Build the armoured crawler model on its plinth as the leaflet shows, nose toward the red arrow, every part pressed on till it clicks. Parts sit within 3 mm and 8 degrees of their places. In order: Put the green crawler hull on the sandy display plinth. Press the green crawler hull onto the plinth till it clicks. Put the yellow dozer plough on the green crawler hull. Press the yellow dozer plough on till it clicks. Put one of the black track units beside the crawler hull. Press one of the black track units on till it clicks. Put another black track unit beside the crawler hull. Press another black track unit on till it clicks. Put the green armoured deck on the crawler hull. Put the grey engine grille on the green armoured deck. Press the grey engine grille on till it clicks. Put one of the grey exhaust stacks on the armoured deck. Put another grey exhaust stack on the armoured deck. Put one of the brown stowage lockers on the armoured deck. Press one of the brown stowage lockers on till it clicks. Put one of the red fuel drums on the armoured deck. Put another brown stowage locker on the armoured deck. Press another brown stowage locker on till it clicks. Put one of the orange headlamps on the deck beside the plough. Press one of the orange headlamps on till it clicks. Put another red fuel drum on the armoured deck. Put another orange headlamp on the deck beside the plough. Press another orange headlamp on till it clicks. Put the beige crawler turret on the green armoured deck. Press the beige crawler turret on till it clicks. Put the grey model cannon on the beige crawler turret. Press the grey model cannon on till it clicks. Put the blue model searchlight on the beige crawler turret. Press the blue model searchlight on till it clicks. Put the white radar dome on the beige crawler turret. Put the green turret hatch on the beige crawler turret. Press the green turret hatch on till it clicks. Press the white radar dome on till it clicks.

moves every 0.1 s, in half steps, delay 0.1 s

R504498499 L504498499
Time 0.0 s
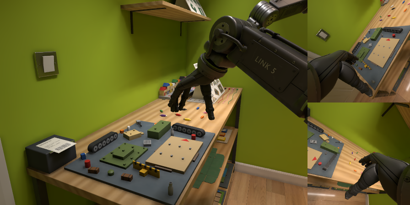C516 R579524469500600500433500574081t513490603i518589604m503590605r489590602l476588586e666467477 L523545376500600500567500426081t513510603i518411604m503410605r489410602l476412586e571534300

E491499
E469495
L503498501 E437491
R503500501 L503498501 E403486
E375482
E357479
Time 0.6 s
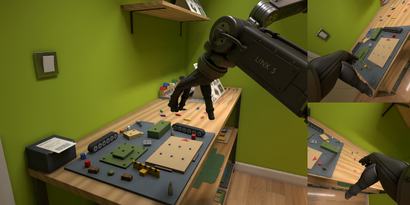C516 R579524468500600500433500574081t513490603i518589604m503590605r489590602l476588586e666467477 L523545376500600500567500426081t513510603i518411604m503410605r489410602l476412586e571534300

E353478
E363480
E385483
E417488
hold
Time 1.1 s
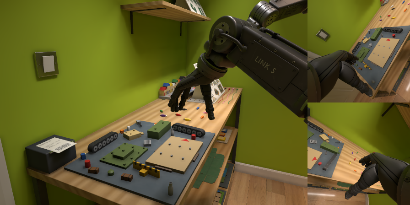C516 R579524469500600500433500574081t513490603i518589604m503590605r489590602l476588586e666467477 L523545376500600500567500426081t513510603i518411604m503410605r489410602l476412586e571534300

hold
hold
hold
hold
hold
hold
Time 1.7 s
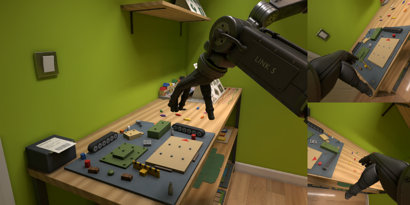C516 R579524469500600500433500574081t513490603i518589604m503590605r489590602l476588586e666467477 L523545376500600500567500426081t513510603i518411604m503410605r489410602l476412586e571534300

R504496501 L504496501
R504484501e500486500 L504484501e500486500
R504466501e498468500 L504466501e500468500
R504446499e498452500 L502446498e498450500
R504436499e500444498 L502434498e496444501
R504434499e500444498 L502434498e495442503
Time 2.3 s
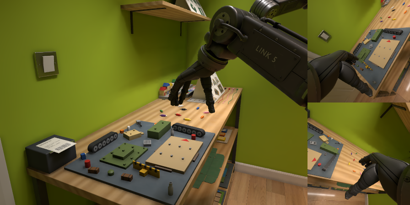C516 R579518469500600500433500574081t513490603i518589604m503590605r489590602l476588586e666463477 L523539376500600500567500426081t513510603i518411604m503410605r489410602l476412586e571530300

R504440501e498446500 L504440501e498444502
R502454500e496448501 L504454501e504446499
Re496462501 L504472501e505462497
R504488499
hold
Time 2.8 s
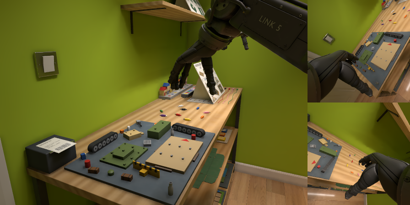C516 R579509469500600500433500574081t513490603i518589604m503590605r489590602l476588586e666452477 L523529376500600500567500426081t513510603i518411604m503410605r489410602l476412586e571519300

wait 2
Lm500501500
Li498500500m500516499r500509501l500502501
Li497500500m500537488r500536496l502520506
Li496500500m501547468r502554473l505545497
Li497500500m502536463r502544457l506552473
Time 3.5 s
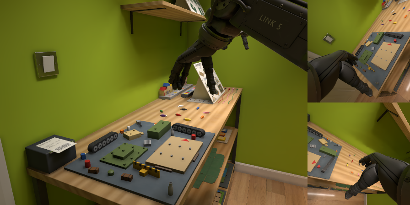C516 R579509469500600500433500574081t513490603i518589604m503590605r489590602l476588586e666452477 L523529376500600500567500426078t513510603i516411604m503429603r489423603l477418588e571519300

Lm501516473r502520462l504533460
Li499500500
Lm500501495l500500488
Lm500500496r500500498l500499497
Lr500500498l500500498
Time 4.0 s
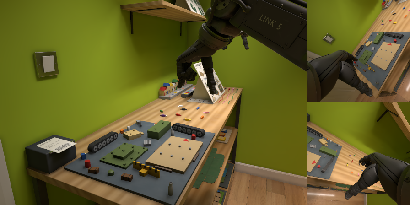C516 R579509469500600500433500574081t513490603i518589604m503590605r489590602l476588586e666452477 L523529376500600500567500426061t513511603i513411604m505464565r491467559l482468552e571519300

L502500500
L502504502502498498500r500500498
L501510506505496497500e497512504
L501516508507496493500e497522504
L502522512509494491500e495530509
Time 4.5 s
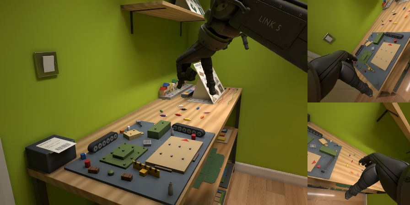C516 R579509469500600500433500574081t513490603i518589604m503590605r489590602l476588586e666452477 L523530376501600501568500426061t513511603i513411604m505463563r491467556l482468550e571519300

L501528518510494489500e492534511
L502532525512492488500e490536515
L501536533512494486500e487538516
L504540541515494484500e484544524
L506542552517494482500e481548530
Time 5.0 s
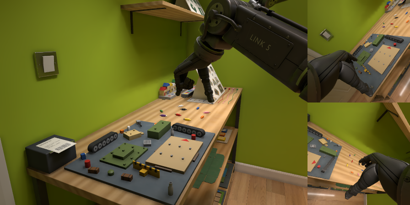C516 R579509469500600500433500574081t513490603i518589604m503590605r489590602l476588586e666452477 L523536380509599508571500429061t513511603i513411604m505463563r491467556l482468550e570526302

L509544562517496480500e476552535
L513544573517498480500e471550544
L518542584515500480500e468550548
L524538595515502482500e465548555
L529534604513504482500e460542563
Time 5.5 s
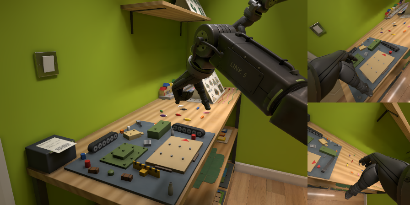C516 R579508469500600500433500574081t513490603i518589604m503590605r489590602l476588586e666452477 L524545393522596519572497431061t513511603i513411604m505463563r491467556l482468550e565535309

L536528611513506484500e457536568
L541522617510508485500e452528576
L548516621508510489500e451520582
L552510621503512492500e449510585
L557506618501514496500e449496585
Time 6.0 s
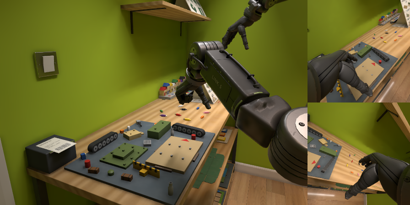C516 R579509469500600500433500574081t513490603i518589604m503590605r489590602l476588586e666452477 L531551416534591525569494428061t513511603i513411604m505463563r491467556l482468550e556542323

L558502612500514500500e449484585
L557500604497514504500e451472582
L555500593495512507500e454462578
L550500581492510511500e458452575
L542500569490508515500e461442567
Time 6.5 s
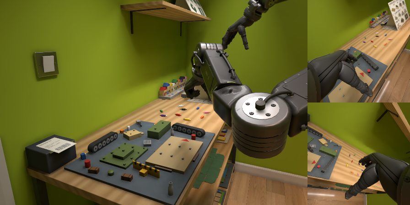C516 R579509469500600500433500574081t513490603i518589604m503590605r489590602l476588586e666452477 L542552438536591520562493422061t513511603i513411604m505463563r491467556l482468550e546539340

L534500558489506517500e466436562
L523502546487504520500e470430552
L513504536486500522500e475428547
L502504525488498523500e481428542
L493502517488496523500e485430530
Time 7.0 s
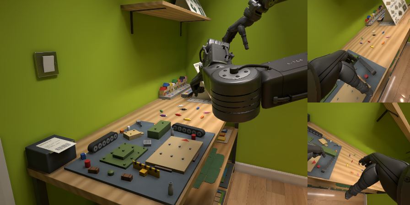C516 R579509469500600500433500574081t513490603i518589604m503590605r489590602l476588586e666451477 L547553450526596511559493420061t513511603i513411604m505463563r491467556l482468550e539526353

L487500508488494523500e490430527
L481498503490494523500e493438519
Re498502502 L478498499491492521500e496442516
Re500502502 L477496494493492519500e498448510
L477496492494492515500e500454510
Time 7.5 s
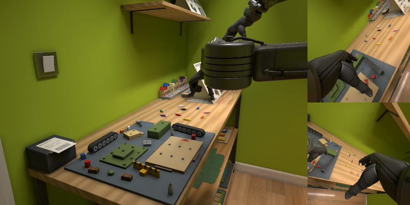C516 R579508469500600500433500574081t513490603i518589604m503590605r489590602l476588586e666451477 L544554452510599504563497422061t513511603i513411604m505463563r491467556l482468550e537513357

L479496493494494513500e501464508
L483496493494496511500e501470506
L487496494497496508500e501478504
hold
L498496498500498502500
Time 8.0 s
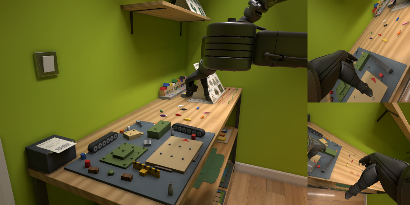C516 R579509469500600500433500574081t513490603i518589604m503590605r489590602l476588586e666451477 L539553450501600500566499425061t513511603i513411604m505463563r491467556l482468550e537505358

hold
hold
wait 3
L506498499
hold
hold
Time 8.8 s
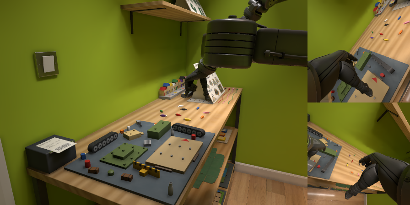C516 R579509469500600500433500574081t513490603i518589604m503590605r489590602l476588586e666451477 L538553450500600500567500426061t513511603i513411604m505463563r491467556l482468550e537504358

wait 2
Rm500497500
Ri498500500m500480498r500487501l500496502
Ri496500500m501457483r500463494l502476506
Ri496500500m502453463r502447471l505451493
Ri497500500m501470463r502459456l506450469
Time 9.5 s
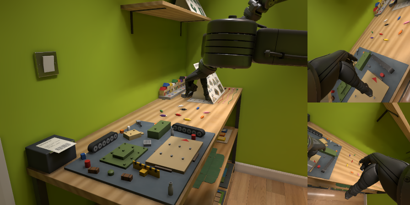C516 R579509469500600500433500574070t513490603i515589604m504556596r489563600l477572591e666451477 L539553450500600500567500426061t513511603i513411604m505463563r491467556l482468550e537504358

Rm501489477r502483463l504472462
Rr501497483l501493474
Rm500499495l500501488
Rr500500496
B504502505
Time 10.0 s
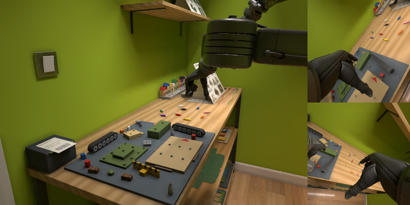C516 R579508469500600500433500574060t513489603i513589604m505536564r492533559l482533552e666451477 L539553450500600500567500426061t513511603i513411604m505463563r491467556l482468550e537504358

Rr500500498 B513506515
Rr500500499 B525510528
B535515540
B543519549
R492502500 B548522555
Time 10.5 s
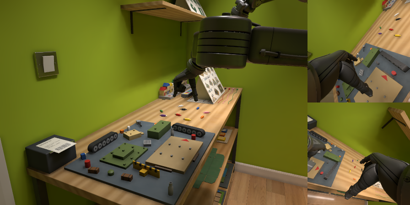C516 R561508466500600500427500568061t513489603i513589604m505536562r492534556l482533550e650452481 L523553443500600500574500432061t513511603i513411604m505463563r491467556l482468550e530504353

B551523557
B550523557
B547522554
B541519548
B533515539
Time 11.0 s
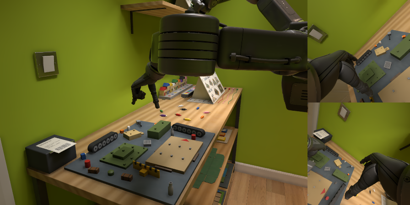C516 R520509453500600500414500552060t513489603i513589604m505536562r492534555l482533550e605451486 L487553423500600500586500449061t513511603i513411604m505463563r491467556l482468550e513504336

B523510527
B512505514
hold
hold
hold
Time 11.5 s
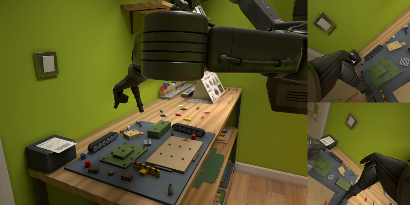C516 R508508447500600500411500546060t513489603i513589604m505536562r492534555l482533550e587451485 L477553415500600500589500454061t513511603i513411604m505463563r491467556l482468550e508504328

hold
hold
hold
hold
hold
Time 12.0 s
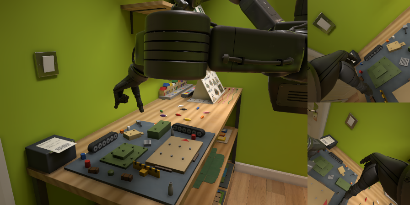C516 R507509447500600500411500546060t513489603i513589604m505536562r492534555l482533550e586452485 L477553415501600500589500454061t513511603i513411604m505463563r491467556l482468550e508504328

hold
hold
hold
E503502
E521516
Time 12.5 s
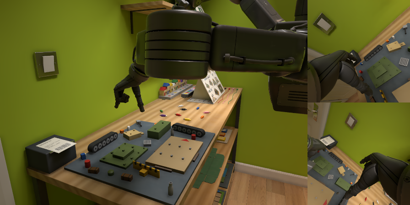C516 R508508447500600500411500546060t513489603i513589604m505536562r492534555l482533550e586452485 L477553415500600500589500454061t513511603i513411604m505463563r491467556l482468550e508504328

E551539
E586565
E613586
E625595
E618589
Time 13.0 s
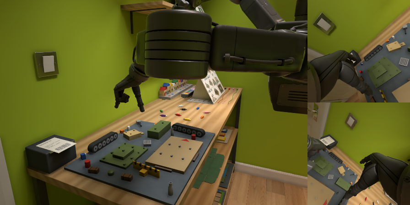C516 R508508447500600500411500546060t513489603i513589604m505536562r492534555l482533550e586451485 L477553415500600500589500454061t513511603i513411604m505463563r491467556l482468550e508504328

E593571
E557543
hold
hold
hold
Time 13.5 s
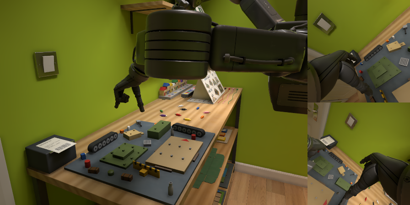C516 R508508447500600500411500546060t513489603i513589604m505536562r492534555l482533550e586451485 L477553415500600500589500454061t513511603i513411604m505463563r491467556l482468550e508504328

hold
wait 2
R507512510500494500500t500503501i500497501 Lt500497501i500503501
R510528524500484500500t500508501i500492501 Lt500491501i500509501
R517560547500468500500t500511497i500489496 Lt500494502i500507502r500500499
R523586566500454500500t500511493i500487490 L504498505t500474502i500525502m501500498r500500498l500499498
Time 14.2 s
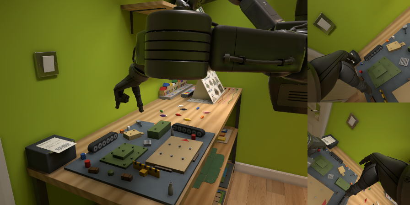C516 R508511448500600500409500542052t513495604i513583605m505536562r492534555l482533550e587452487 L477553415500600500589500454052t513505605i513418605m505463563r491467556l482468550e508504328

R528608581500444500500t500511488i500489487e530566608 L510498518t500497500i500503500m501500500r500500499l500499500
R530618589500438500500t500510489i500490491e535580613 L518498536
R533624592498436501500t500508495i500497498e540590609 L532504568t500507499i500492499m500500501
R533626592498436501500t500509498i501493498m500500499r500500499l500500499e544598601 L543512598t501479498i501521498m500500499r500499499l501500499e468480598
R533626592498436501500t500499499i501497499m500500501r500499500e546610594 L553534622t500501499i500499499m499500500r500500501l501501500e467470630
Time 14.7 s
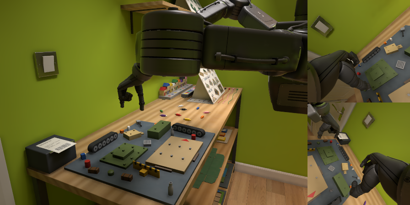C516 R513533465500600500400500503028t513511592i513567593m505536562r492534555l482533550e593465508 L480553421500600500589500454043t513499605i513423606m506463562r492467555l482467550e506504333

R533626592500436500500t500501498i500499498m500500501r500500501e546624586 L558554633t500491500i500509500m500500499r500499500l500500499e471478649
R532626595500434500500i499500500r500500501 L560576638500498500500t499513499i499486499m500500501r500500501l500500501e480506657
R532626595501434502500t500502499 L563590640e491538666
R529626594501434502500t501509498i502491497m500500499r500500499 L563600640e507536670
R529624592501436502500t502519495i504481492m500500497r500500497l500500498 L562602638e520544665
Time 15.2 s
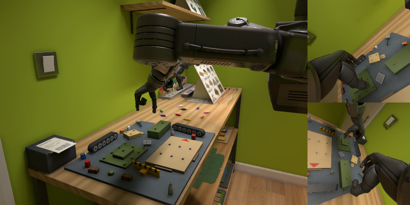C516 R519559484501600499409501459024t513514590i513564591m505536563r492534556l482533550e602488525 L491567449501600499589499455042t512498605i512423605m505463562r492466555l482467550e501502361

R530622589501436502500t500500501i500502500m501500500r500500499l500500501 L561600634e533552659
R528614583501438502500t500494501m500500501r500500501l500500501e507572508 L556592627e545564645
R523594566501450504500t499490502i497512504 L549576602
R516566545501464504500 L535556573503498501500
R509536522501478502500e497552499 L521532540
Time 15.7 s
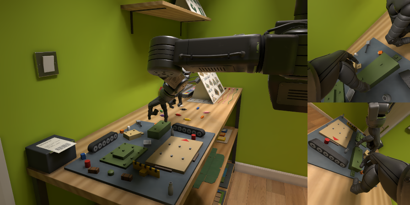C516 R524582501500600499433500426021t513516590i514563591m505536562r492534556l482533550e605507529 L502585474501600499589499455045t512500604i512422605m505463563r492466556l482467551e507512392

hold
R503504501
hold
hold
hold
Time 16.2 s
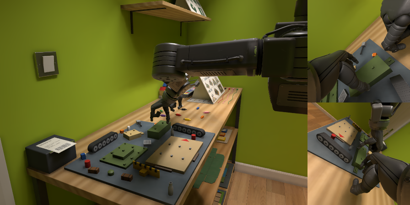C516 R525586504500600499438499422022t513515590i513564591m505536562r492534556l482533550e606514529 L504588478500600500590500456045t512500604i512422605m505463563r492466556l482467551e510517398

hold
hold
R501496496 L498498494
L498498492
R503496495
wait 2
R501498497
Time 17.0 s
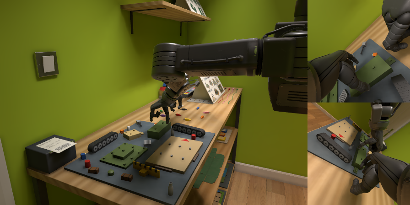C516 R525585503500600499438499422022t513515590i513564591m505536562r492534556l482533550e606514529 L503588478500600500590500456045t512500604i512422605m505463563r492466556l482467551e509517397

hold
L501504497
L503512497
L505524496500502500500
L503532497e506516506
L503536497e507518510
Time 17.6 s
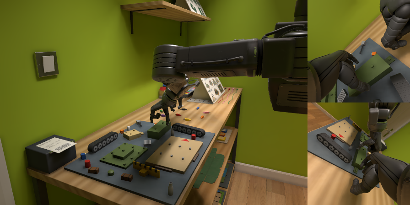C516 R525585503500600499438499422022t513515590i513564591m505536562r492534556l482533550e606514529 L503591477500600500590500456045t512500604i512422605m505463563r492466556l482467551e510518397

L501530497
L501522497
hold
hold
hold
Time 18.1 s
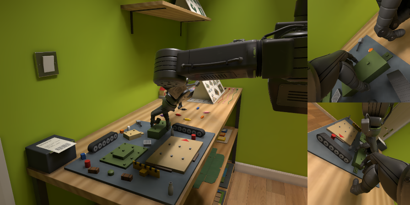C516 R525585503500600499438499422022t513515590i513564591m505536562r492534556l482533550e606514529 L504596478500600500589500455045t512500604i512422605m505463563r492466556l482467551e510520398

hold
Lt500495500i500506500
Lt500494500i500507500
Li500507500
Lt500495500i500506500
Lt500496500i500506500
Lt501500500i500501500
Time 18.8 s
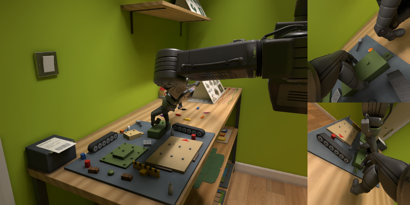C516 R525585503500600499438499422022t513515590i513564591m505536562r492534556l482533550e606514529 L504596477500600500589500455035t512494604i512430605m505463563r492466556l482467551e510520398

Lt501497500i501505500m500500499l500500499
Lt500491500i501509500m500500497r500500498l500500498
Lt500487500i501513499
Li501512499m500500497r500500497l501500498
Lt500486499i501513499m500500497l501500498
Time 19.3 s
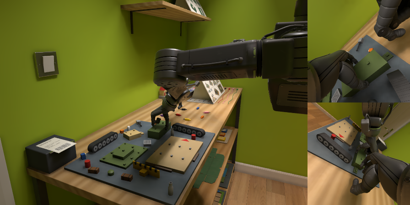C516 R525585503500600499438499422022t513515590i513564591m505536562r492534556l482533550e606514529 L504596477500600500589500455033t512494605i512432605m505463560r492466554l482467549e510520398

R501496497 Lr500500498
Lm500500497r500500498l500500498
Lt501487499r500500498
R505498496
R517498495 Lm500500498r500500498l500499498
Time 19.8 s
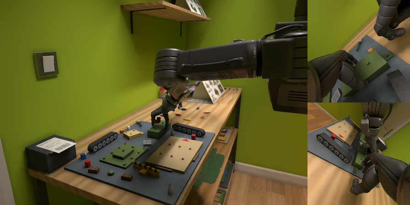C516 R525585503500600499438499422022t513515590i513564591m505536562r492534556l482533550e606514529 L503596477500600500589500455033t512493605i512431605m505463556r492467551l482467546e510520398

R538500494
R567500494
R592500492 L501494497m500499498r500499498l500499498
R606498490 L501484497
R602498491e592494507 L502468493
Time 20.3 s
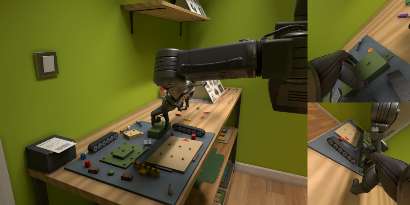C516 R536585503500600500438500422022t513515590i513564591m505536562r492534556l482533550e614513531 L503596477500600500589500455033t512493605i512431605m505463553r492466548l482465543e510520398

R583498491e572492503 L503442484
R558498492 L508422466r500499499
R532498494 L517412434
L524418402e468428426
Re500500500 L533436377e472410417
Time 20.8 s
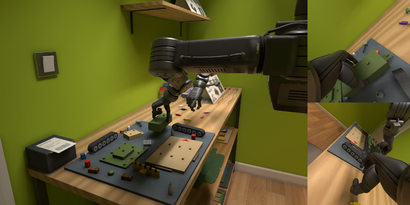C516 R550585502500600499438499422022t513515590i513564591m505536562r492534556l482533550e629512531 L505583471500600500589500455034t513493605i512431605m505462553r492465547l482465543e507513393

R501498497502500499500 L538464360498502501500e481408418
R501496497 L539496351e481440412
L541530349e483484413
L539558351e483522413
L536568367499502498500e486536421
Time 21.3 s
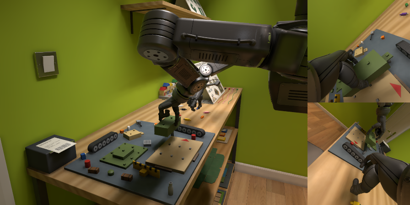C516 R550585502500600500438500422022t513515590i513564591m505536562r492534556l482533550e629512531 L512580444499600500589501454034t513493605i512431605m505462553r492465547l482465543e502500376

L530562394
L523544426
hold
L507510481
hold
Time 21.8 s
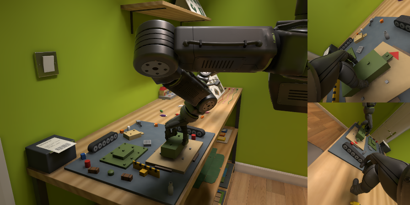C516 R550585502500600500438500422022t513515590i513564591m505536562r492534556l482533550e629511531 L517590427500600500589500454034t513493605i512431605m505462553r492465547l482465543e500506363

hold
hold
L501500497
L501504497
L501510497
L501512497
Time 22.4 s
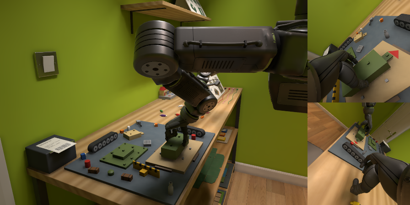C516 R550585502500600500438500422022t513515590i513564591m505536562r492534556l482533550e629511531 L517591427500600500589500454034t513493605i512431605m505462553r492465547l482465543e500507363

L501510497
hold
hold
hold
L501500497t499490500i501510499r500499500
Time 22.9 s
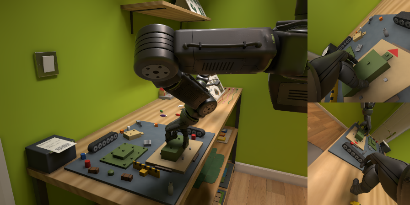C516 R550585502500600500438500422022t513515590i513564591m505536562r492534556l482533550e629511531 L517592427500600500589500454034t513493605i512431605m505462553r492465547l482465543e500508363

Lt500497500i501504500
Lt500501500i500499500r500501500
L501500497t500501500r500501500
Lt500502500i500498500
Lt500502500i500498500
L501490497t500505500i500493500m500500501r500500501l500500501
L499480498t500503500i500494500m500501505r500501503
L496470499t500501500i500496500m500502506r499499504l500502504
L489468504m500501506r500501505l500501503e503472497
L474476510m500500505l501501505
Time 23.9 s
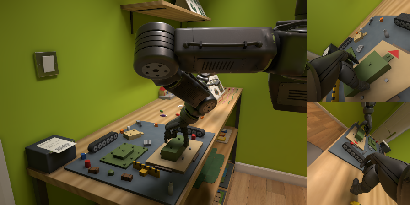C516 R550585502500600500438500422022t513515590i513564591m505536562r492534556l482533550e629511531 L517590427500600500589500454043t513498605i512423606m505464557r492466549l482466544e500507363

L462486518r500500502
L460494519r500500502l501501502
L465500515m500500501l500500501
L478508509500500500500r500500502l500500501
L490516503l500500501
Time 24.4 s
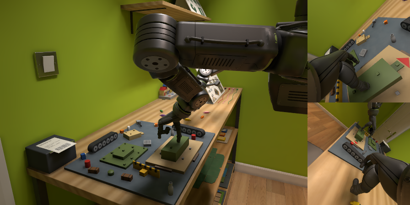C516 R550585502500600500438500422022t513515590i513564591m505536562r492534556l482533550e629512531 L510588430500600500589500454042t513498605i512423606m505464562r492466554l482467549e500504362

L498524501
L501526497e499514511
L503526497
L501526496
hold
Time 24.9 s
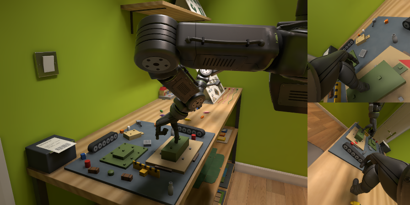C516 R550585502500600500438500422022t513515590i513564591m505536562r492534556l482533550e629512531 L509589431501600500588499453043t511499604i512423606m505464562r492466555l482467550e500504363

Lt502498501
Lt503497501
hold
R495498491 L504514492
R488498476503500497500 L504498492t504496501
